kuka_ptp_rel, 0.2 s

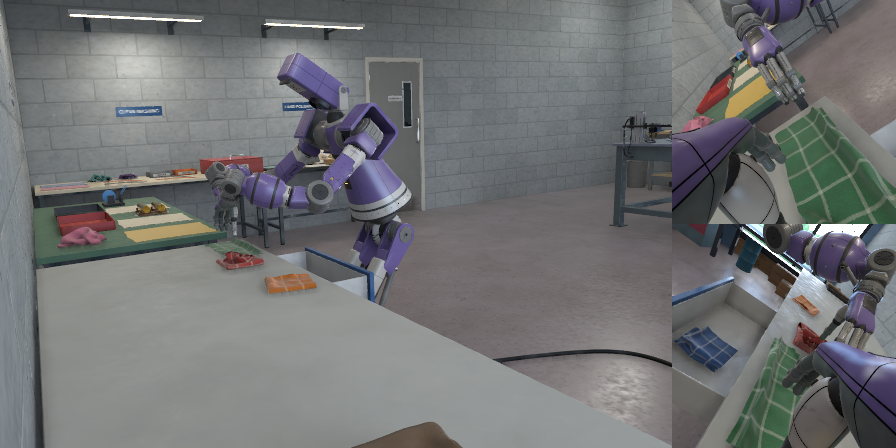R joints 53 40 -17 93 -95 91 117, 468 -209 895, 0 9 -100, 7 99 9, 84, tips 15 -2 125, 21 96 126, 4 96 125, -13 97 122. L joints 70 13 -31 74 -112 86 124, 544 11 894, 0 -9 -100, -4 100 -9, 84, tips 15 3 125, 21 -96 126, 4 -96 125, -13 -97 122. Torso joints 444. Base. Camera 1135 1906 1257, -47 -86 -18, -87 48 -5

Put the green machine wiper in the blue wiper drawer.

R: PTP_REL {A1 0.10, A2 -1.01, A3 -1.11, A4 1.41, A5 -1.22, A6 -0.65, A7 1.90}
R: GRIP(83.6)
L: PTP_REL {A1 0.78, A2 -0.66, A3 -1.57, A4 -0.83, A5 0.05, A6 -0.74, A7 0.35}
